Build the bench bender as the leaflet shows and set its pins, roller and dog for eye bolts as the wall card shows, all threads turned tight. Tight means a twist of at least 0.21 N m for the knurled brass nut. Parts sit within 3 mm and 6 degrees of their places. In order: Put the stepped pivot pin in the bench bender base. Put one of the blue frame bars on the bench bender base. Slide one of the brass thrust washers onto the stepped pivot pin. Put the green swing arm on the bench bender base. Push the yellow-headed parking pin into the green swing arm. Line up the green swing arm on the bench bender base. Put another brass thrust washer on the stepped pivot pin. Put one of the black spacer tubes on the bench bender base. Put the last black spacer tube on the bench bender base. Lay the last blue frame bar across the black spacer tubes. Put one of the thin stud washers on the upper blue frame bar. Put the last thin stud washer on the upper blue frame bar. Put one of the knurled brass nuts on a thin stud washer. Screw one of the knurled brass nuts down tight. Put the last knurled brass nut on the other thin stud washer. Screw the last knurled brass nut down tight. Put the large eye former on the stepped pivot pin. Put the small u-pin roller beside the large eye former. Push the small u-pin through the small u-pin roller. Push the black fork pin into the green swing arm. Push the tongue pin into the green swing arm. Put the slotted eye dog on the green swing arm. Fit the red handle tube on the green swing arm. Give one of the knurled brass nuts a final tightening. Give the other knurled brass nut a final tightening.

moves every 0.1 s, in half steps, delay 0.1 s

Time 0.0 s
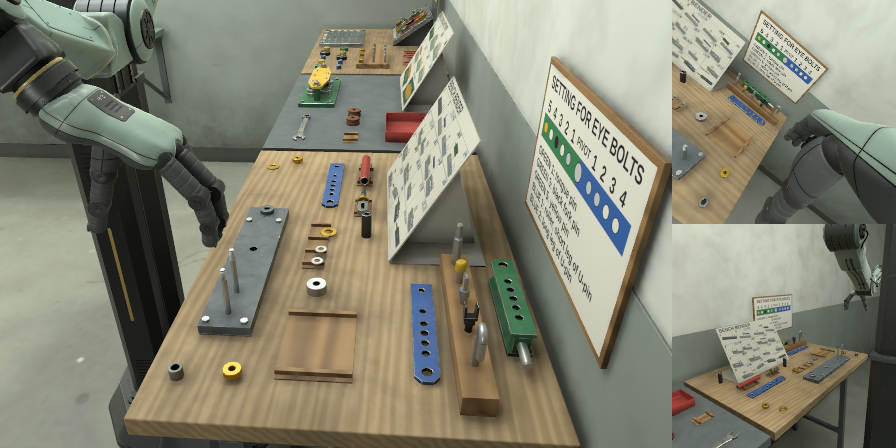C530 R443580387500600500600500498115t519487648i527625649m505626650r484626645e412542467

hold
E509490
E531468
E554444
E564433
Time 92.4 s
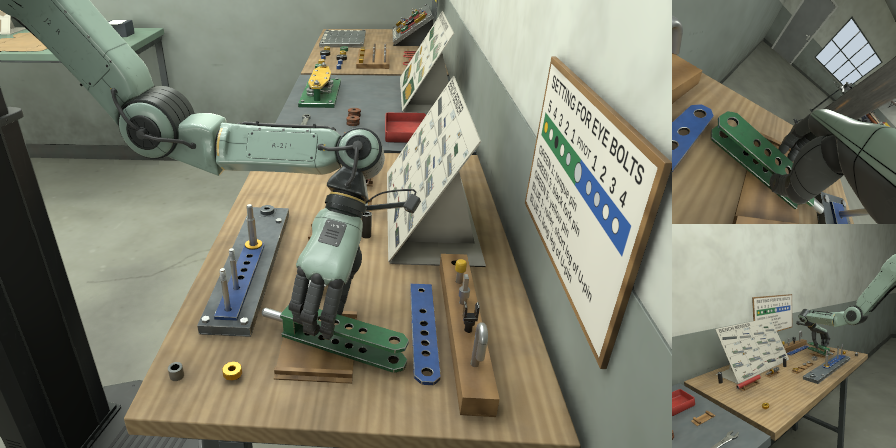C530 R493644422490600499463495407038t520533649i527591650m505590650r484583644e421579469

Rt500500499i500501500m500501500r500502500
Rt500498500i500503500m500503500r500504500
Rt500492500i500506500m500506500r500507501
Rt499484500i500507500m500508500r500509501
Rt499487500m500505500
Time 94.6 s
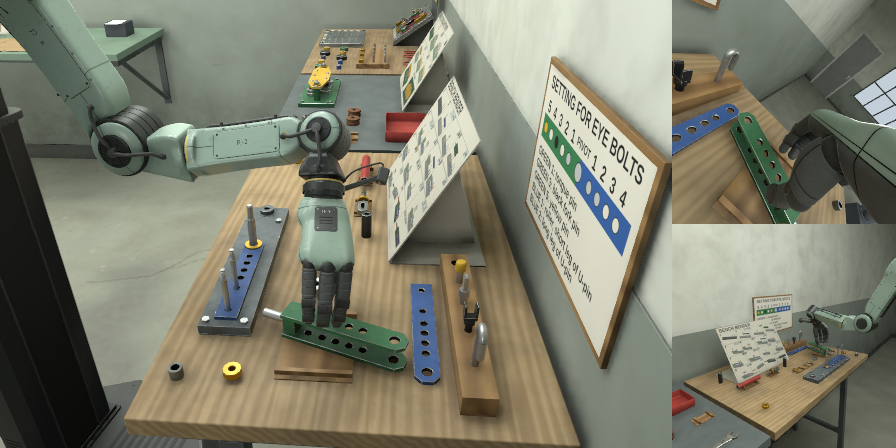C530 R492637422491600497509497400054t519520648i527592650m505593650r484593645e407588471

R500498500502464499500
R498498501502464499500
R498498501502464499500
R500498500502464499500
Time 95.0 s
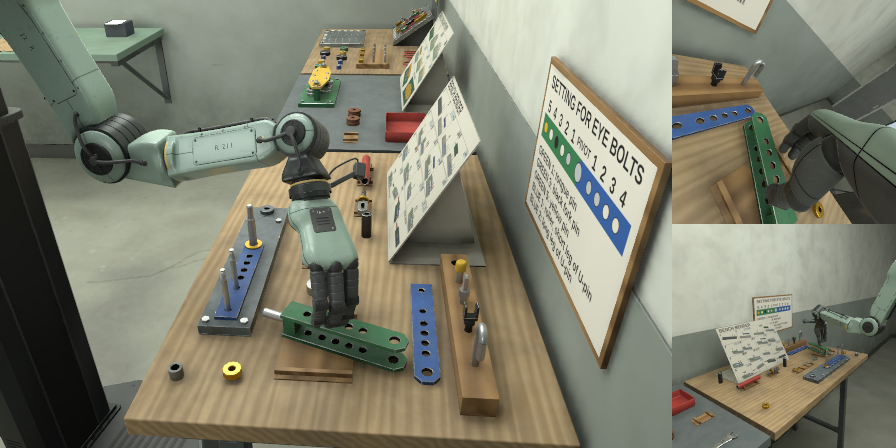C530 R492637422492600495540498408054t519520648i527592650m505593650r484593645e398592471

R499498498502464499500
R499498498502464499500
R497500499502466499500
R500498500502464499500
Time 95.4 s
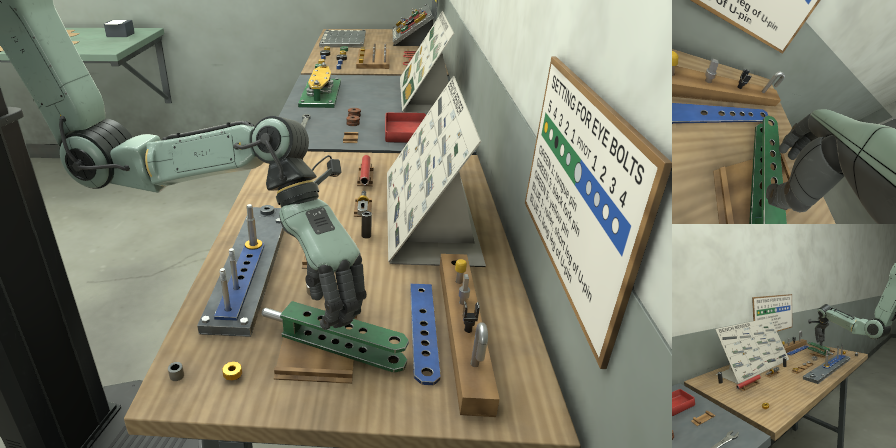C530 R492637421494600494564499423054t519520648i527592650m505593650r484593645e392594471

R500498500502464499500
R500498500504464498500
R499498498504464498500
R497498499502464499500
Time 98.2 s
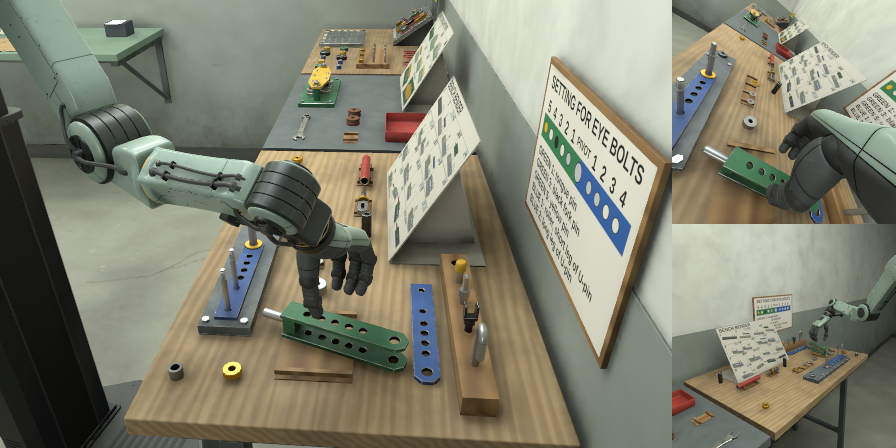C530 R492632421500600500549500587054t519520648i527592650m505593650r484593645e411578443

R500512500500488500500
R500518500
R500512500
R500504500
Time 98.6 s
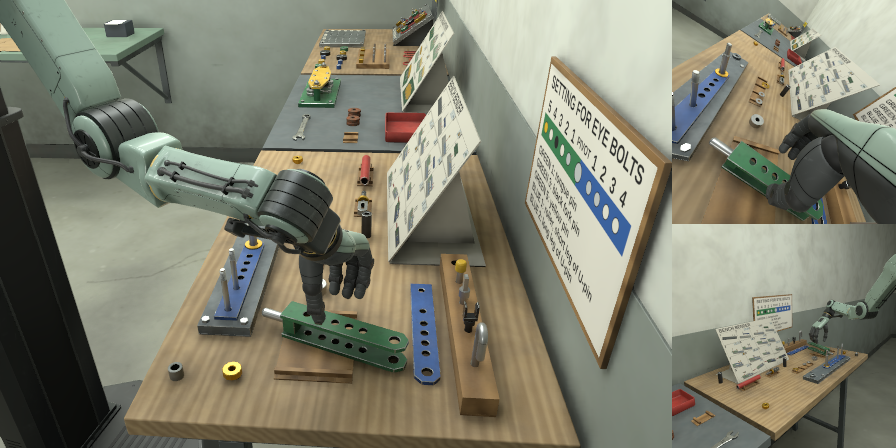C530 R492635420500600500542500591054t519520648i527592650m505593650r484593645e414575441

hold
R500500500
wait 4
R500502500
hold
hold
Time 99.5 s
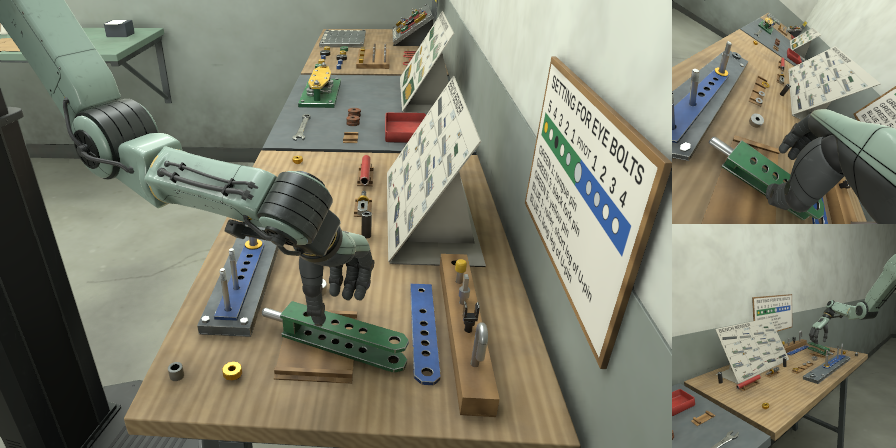C530 R492636420500600500542500591054t519520648i527592650m505593650r484593645e414575441

hold
R501514502
R503530501
R503534501501500502500
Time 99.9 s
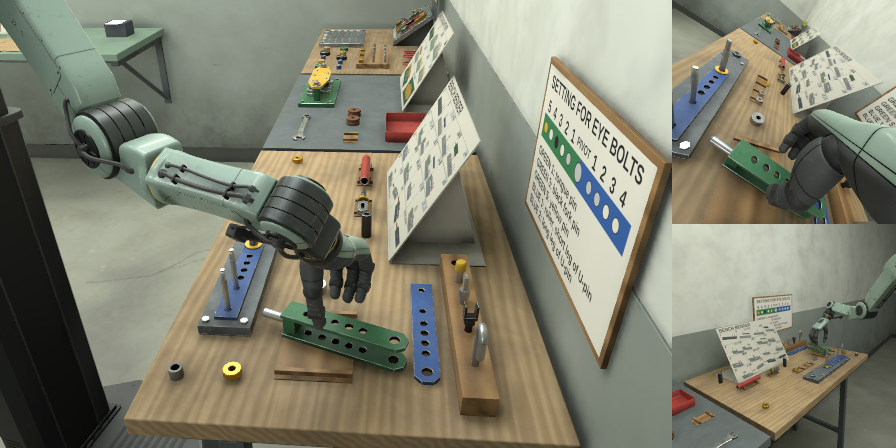C530 R492638421500600500542500591054t519520648i527592650m505593650r484593645e415575441

R502528499
R502522499
R500516500
hold
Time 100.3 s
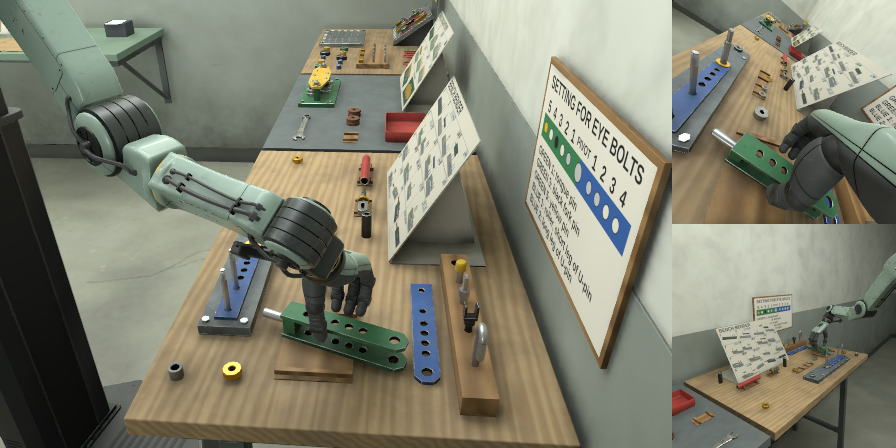C530 R492644420499600500542500591054t519520648i527592650m505593650r484593645e416574440

R500502500
Rt500501500i500498500m500498500r500499500
Rt500504500i500495500m500495500r500496500
Ri500495500m500495500
Rt500504500i500494500m500495500r500496500
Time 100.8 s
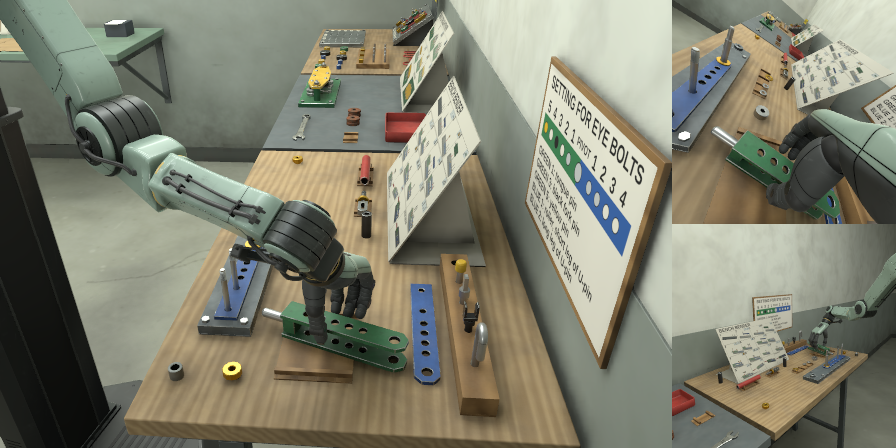C530 R492645420499600500542500591051t519521648i527591650m505591650r484592645e416574440

Rt500504500i500494500m500495500r500496500
Ri500494500m500495500r499496500
Rt500503500i500494500m500495500r499496500
Rt500504500i500499500m500495500r500496500
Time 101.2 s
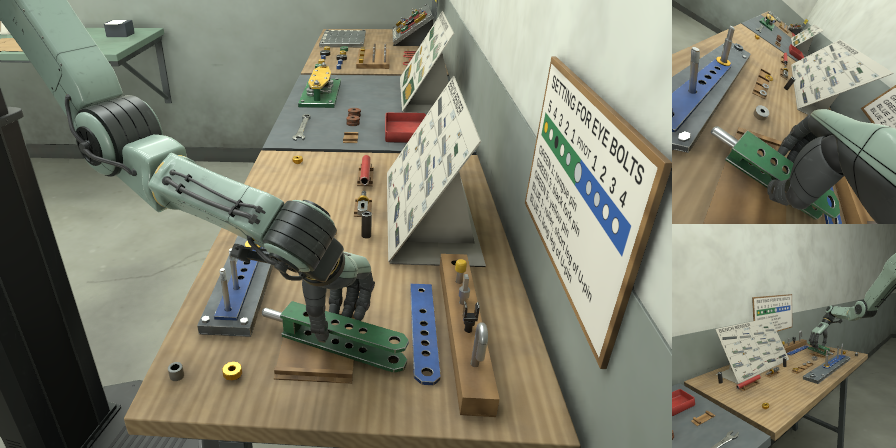C530 R492645420499600500542500591038t520526649i527583650m505584650r484585645e416574440

Rt500499500i500498499m500499500r500495500
Rt501514497i500490497m500496498r500493500
Rt502528492i499482495m500492497
Rt504538487i499477493m501489496r501495499
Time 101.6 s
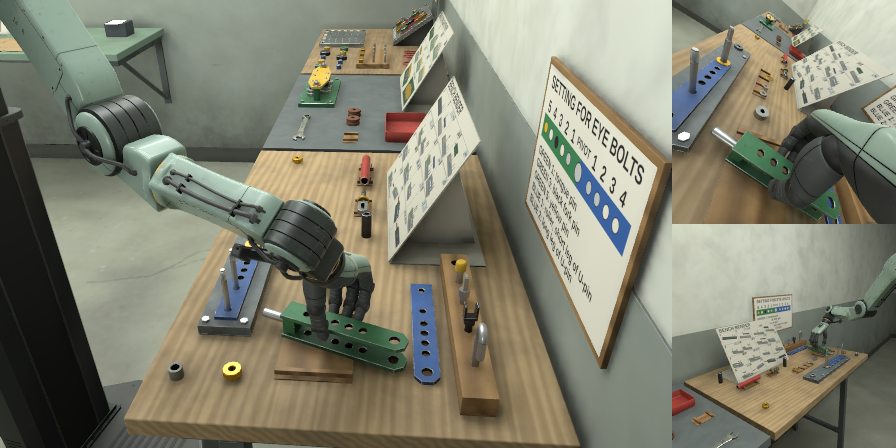C530 R492645421499600500542500591035t520528648i527581650m505582650r483581646e416574441

Rr501494498
Rt503538487i500477493m501489496
R500498500500502500500
Rt503537487
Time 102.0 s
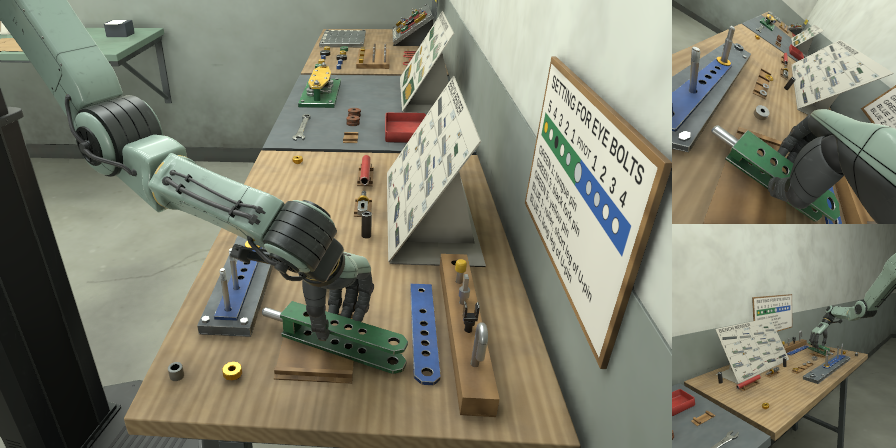C530 R492645420499600500542500591034t520529648i528581650m506581649r484581645e416574440

hold
R500498500
R500490500
R500480500
R500468500
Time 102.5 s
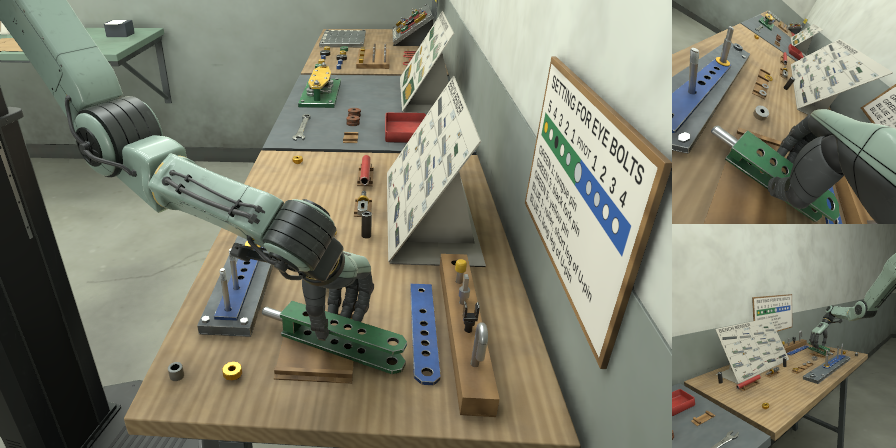C530 R492644420499600500543500590034t521528648i528581650m506581649r484581645e416574441

R500462500
R498458501
R500466500
R500482500
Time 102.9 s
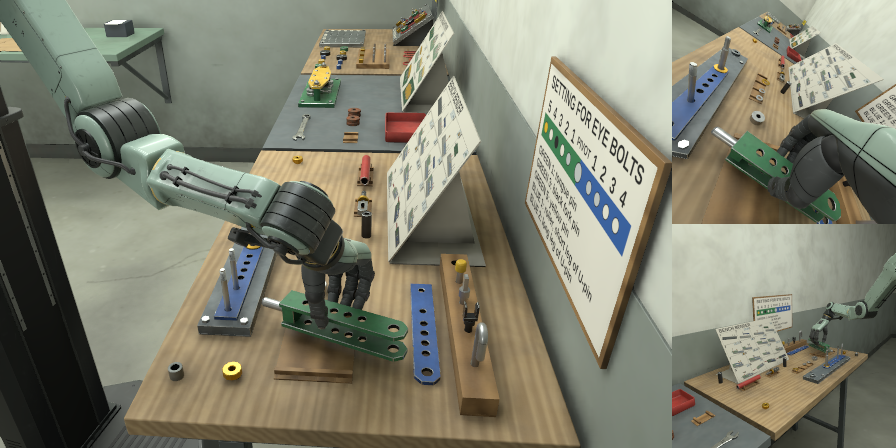C530 R492637420500600500543500590034t521528648i528581650m506581649r484581645e415575441

hold
hold
hold
hold
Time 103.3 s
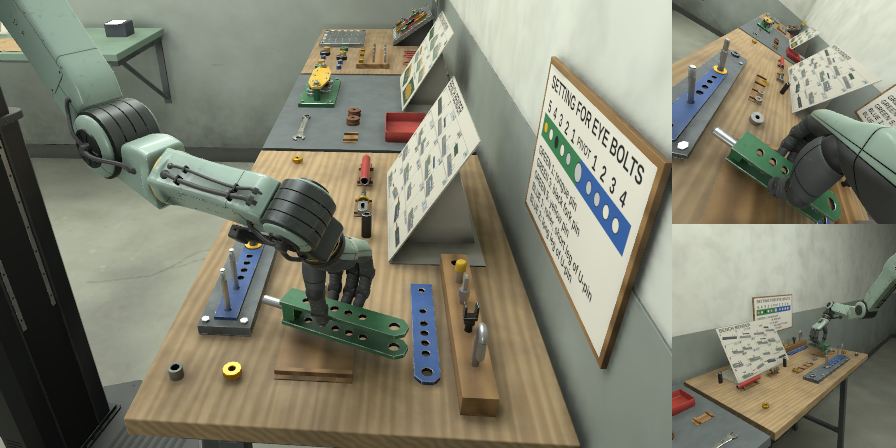C530 R493637420499600500543500590034t521528648i528581650m506581649r484581645e415575441

hold
R491484522500508500500
R482474543500516500500
R472470559500520500500
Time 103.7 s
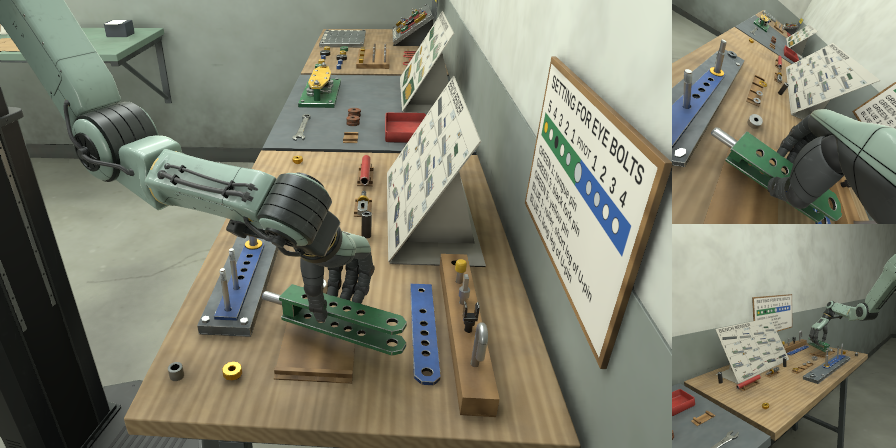C530 R492636423499600500547500588034t521528648i528581650m506581649r484580645e413577443

R471466565500522500500
R471466569500524500500
R471464574502526499500
R467462580503530501500t501538487m500490497
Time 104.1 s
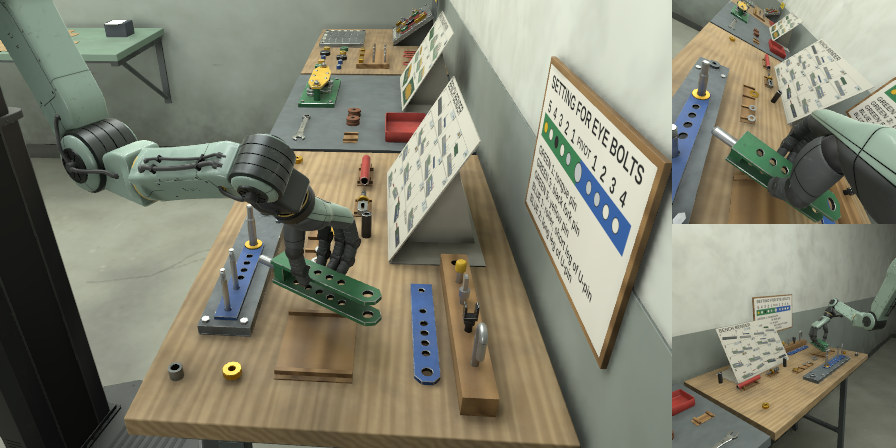C530 R485629440500600500564500577034t521528648i528581650m506581649r484580645e398590458

R465460584501532502500
R462458587500532500500
R463456589502532499500
R463458589503532501500
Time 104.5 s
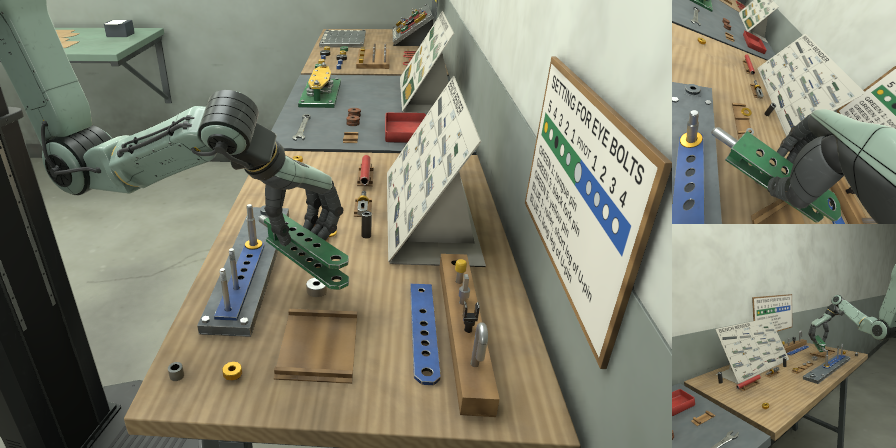C530 R477622460499600501581500558034t521528648i528581650m505581650r484580645e383596471

R465458588503532501500
R463458589503532501500
R463458589500532500500
R462458587500532500500
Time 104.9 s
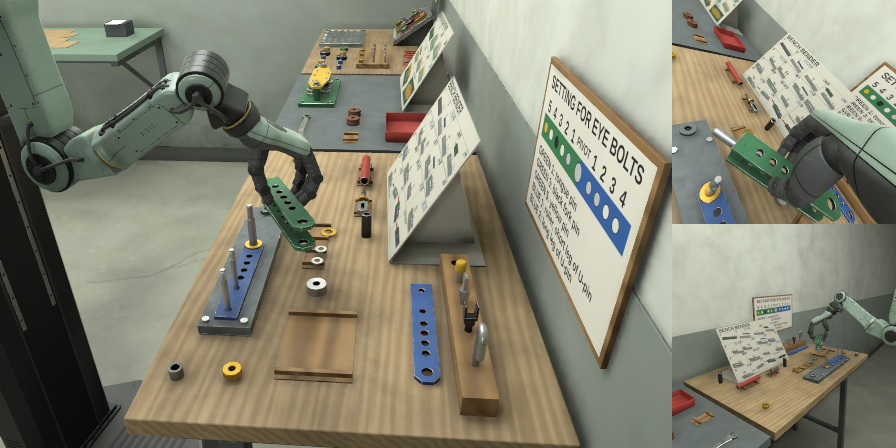C530 R470615477499600501592501539034t521528648i528581650m505581650r484580645e372598477

R465460581502530499500
R469464575503528501500
R469466570503526501500
R471466569503524501500
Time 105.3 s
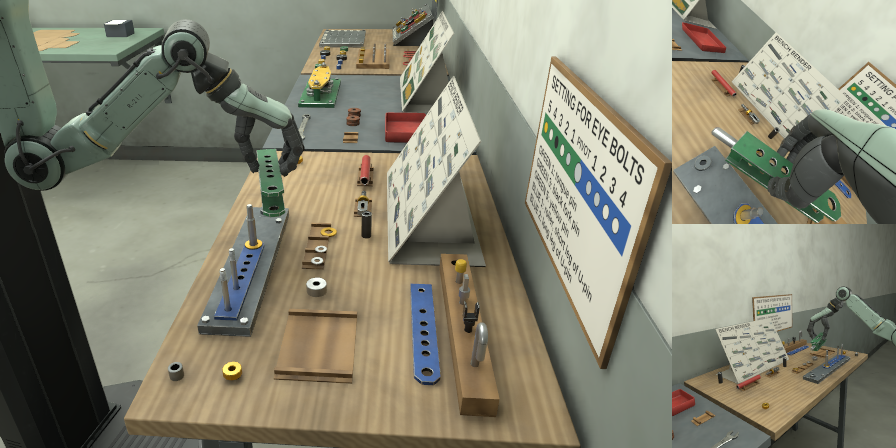C530 R461607497499600501599500514034t521528648i528581650m505581650r484580645e362599480

R473468566503524501500
R476470558503522501500
R479474547503516501500
R485480532501512502500
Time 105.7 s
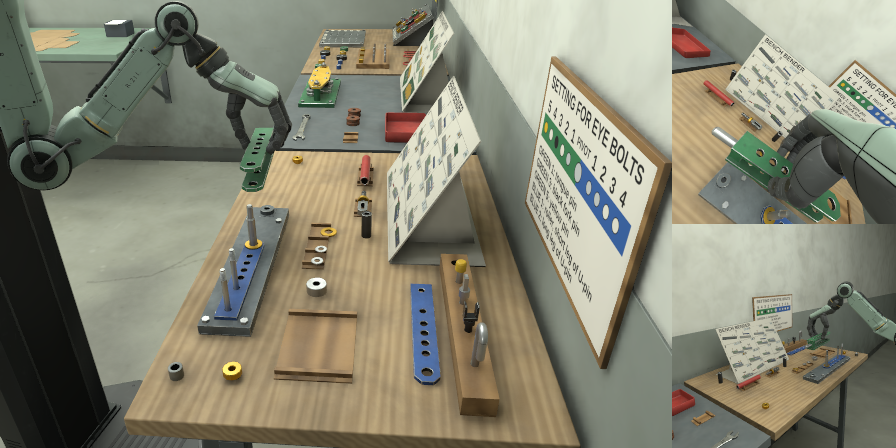C530 R456602510500600503600500498034t521528648i528581650m505581650r484580645e363599480

R491486518500508500500
R497490508
R498492501
hold
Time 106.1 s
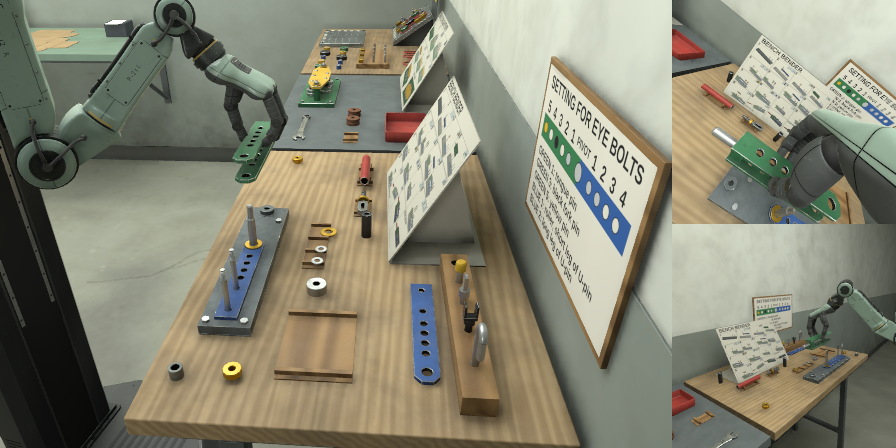C530 R455601513500600502600500494034t521528648i528581650m505581650r484580645e364599481

hold
hold
hold
R497500499e505508502
R497516499t500538486e505522502
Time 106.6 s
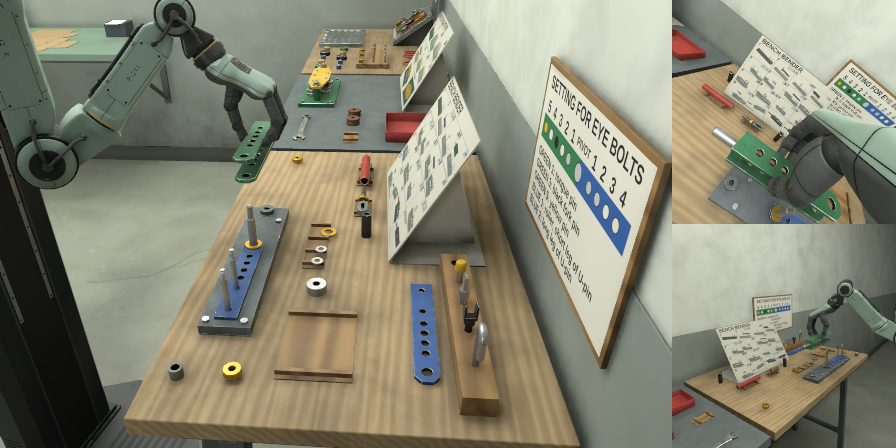C530 R455602513500600503600500494034t521528648i528581650m505581650r484580645e364599481

R499528498e506534503
R500526500e508536503
R500516500e509526504
hold
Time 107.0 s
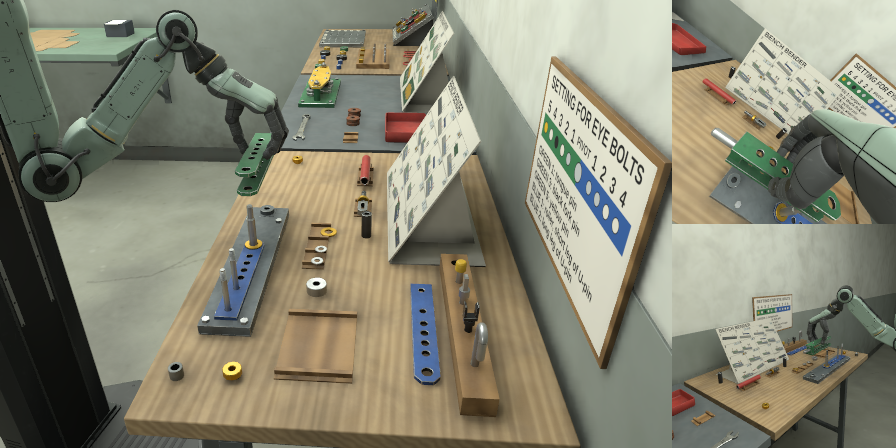C530 R455609513500600503600500494034t520528648i528581650m505581650r484581645e364605481

hold
hold
hold
hold
R497502499
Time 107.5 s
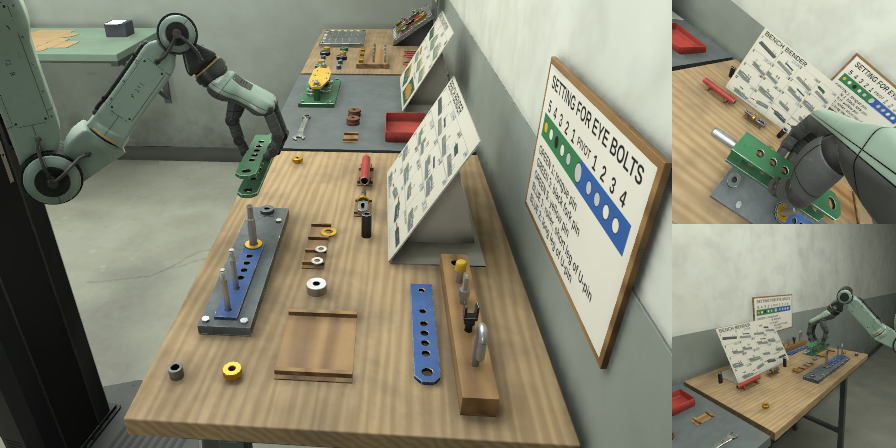C530 R455609513500600503600500494034t520528648i528581650m505581650r484581645e364606481

R497508499
R497508499
R497504499501498502500
hold
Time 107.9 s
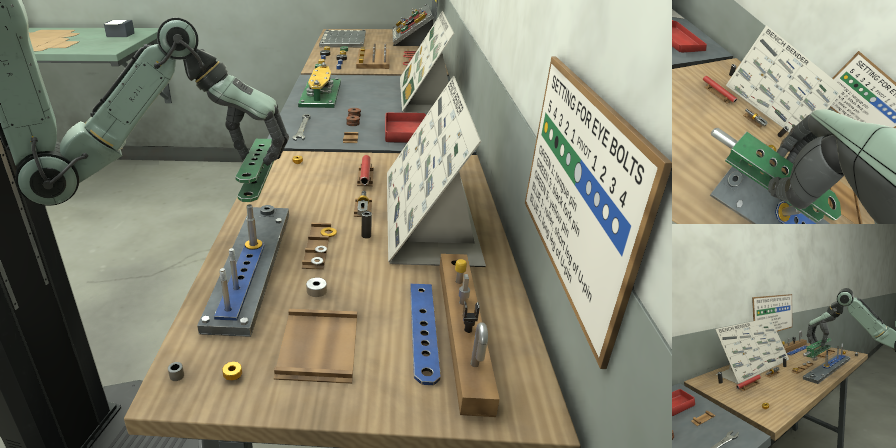C530 R455612513500600503600501495034t520528648i528581650m505581650r484581645e362606480

R497494499502500499500
hold
hold
hold
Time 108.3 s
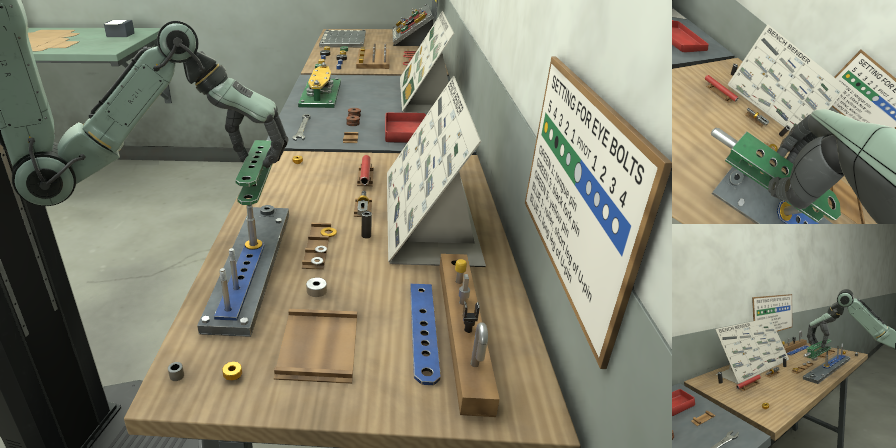C530 R455612513499600503600501495034t520528648i528581650m505581650r484581645e361606479

hold
R500494500
R500498500500502500500
R500502500499504498500
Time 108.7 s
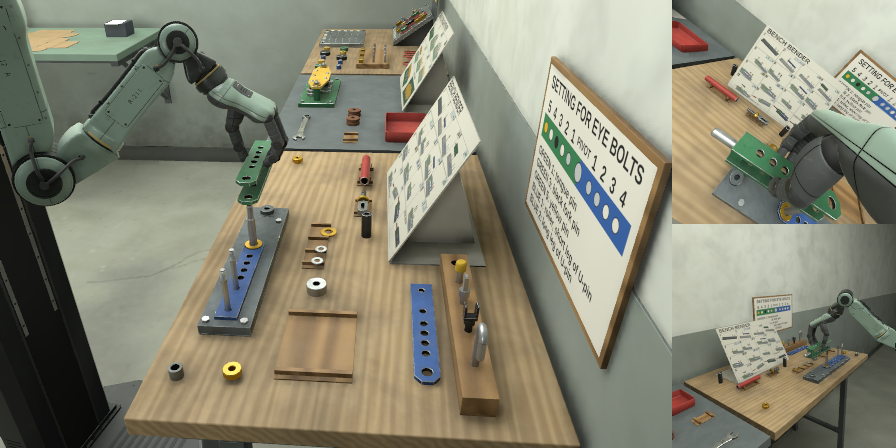C530 R455613513499600503600501494034t520528648i528581650m505581650r484581645e361606479

R502502499
R500502500
R500504500
R499504498
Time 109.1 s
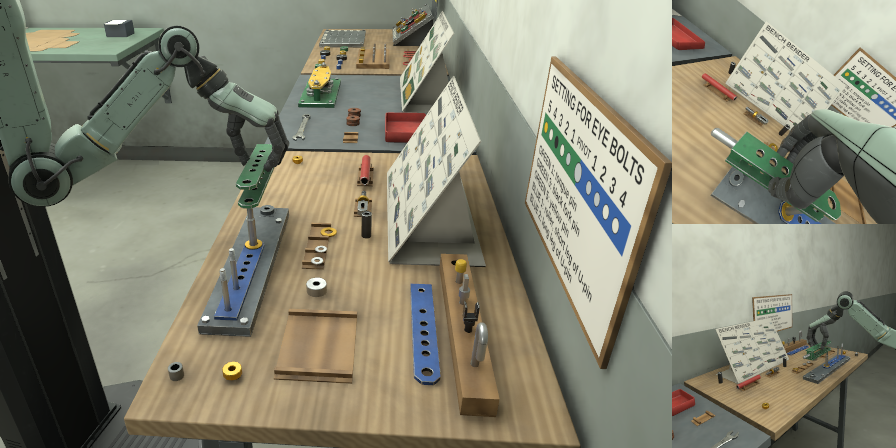C530 R455615513500600503600500493034t520528648i528581650m505581650r484581645e360606479

R497504499
R497504499
R499504498
R500502500
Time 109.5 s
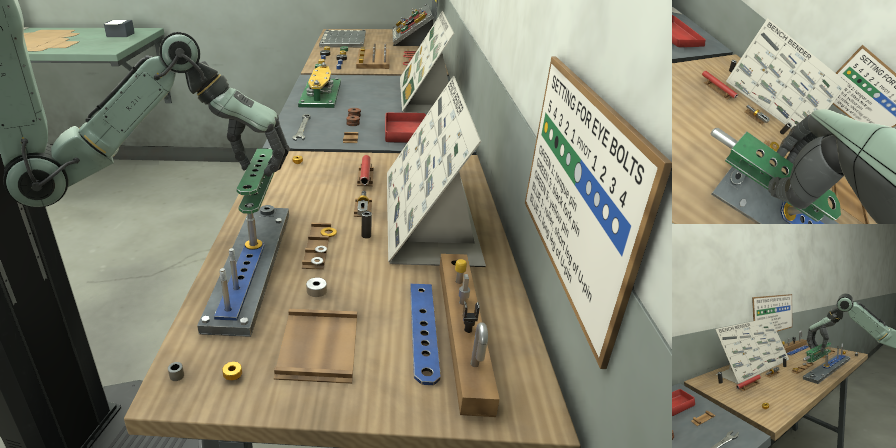C530 R455618513500600503600500493034t520528648i528581650m505581650r484581645e358606478

R498502501
R498504501
R499504498t502538487i498477493r501494498
R499502498
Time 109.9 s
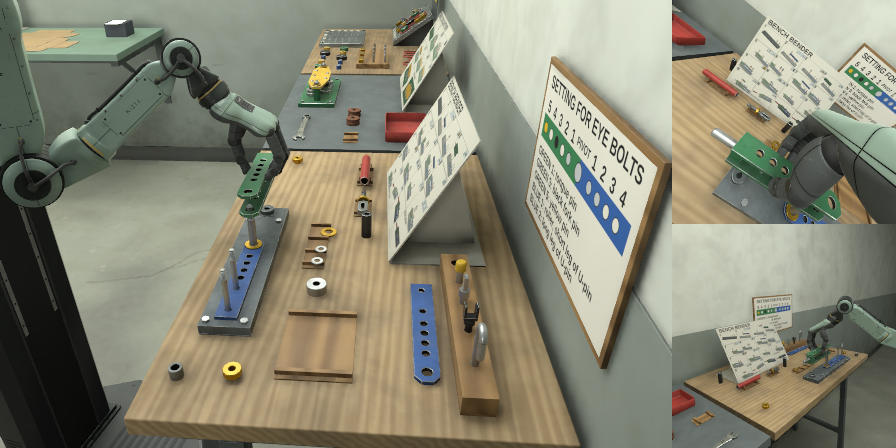C530 R455620513500600503600500493034t520528648i528581650m505581650r484581645e357606477

R497502499
R497504499
R500504500
R500502500
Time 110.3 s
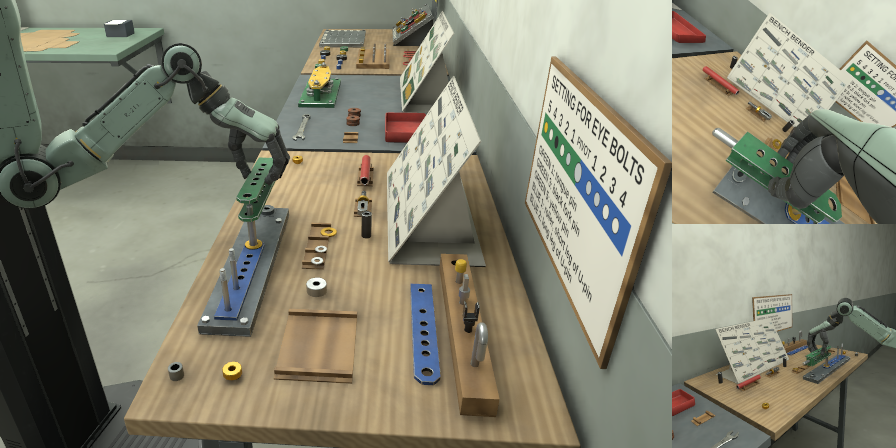C530 R455622513500600503600500493034t520528648i526581650m505581650r484580645e356606477

R499502498
R497500499
hold
hold
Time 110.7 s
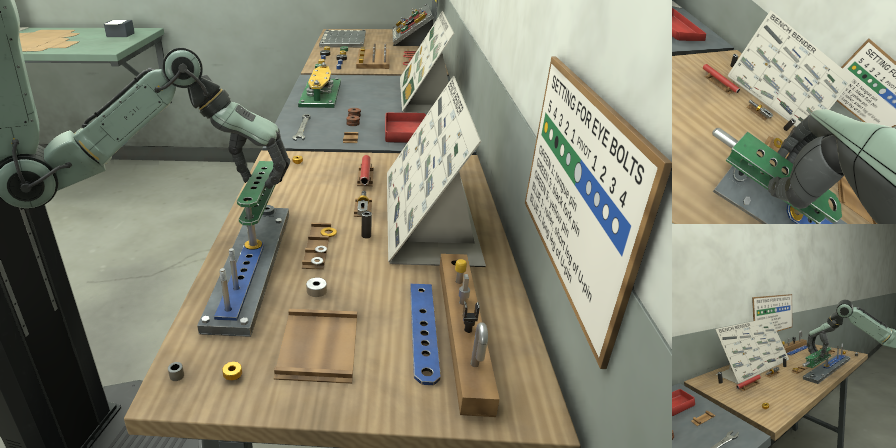C530 R455624513500600503600500493034t520528648i526581650m505581650r484580645e355606476

hold
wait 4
R497512499
R497532499
R497542499500498500500
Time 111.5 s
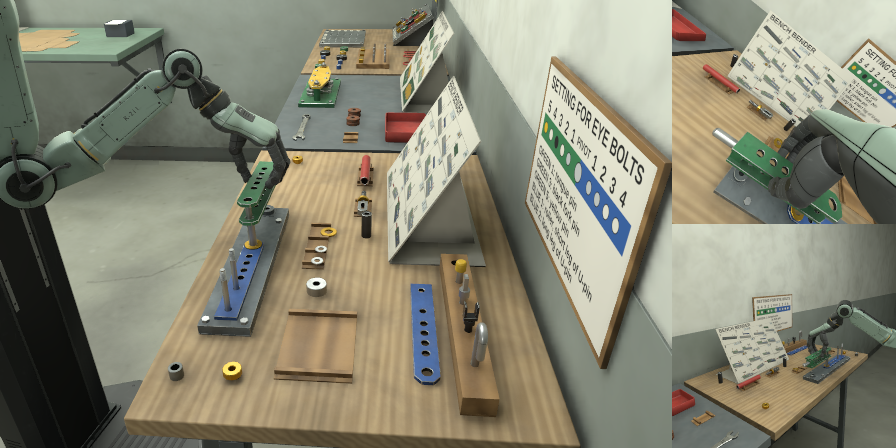C530 R455626513500600503600500493034t520528648i526581650m505581650r484580645e354606476

R497542499
R497532499
R496528497t501529491i500482494m500492497r500496499
R496516497500500500500t500510498i500494499m500497499r500499500
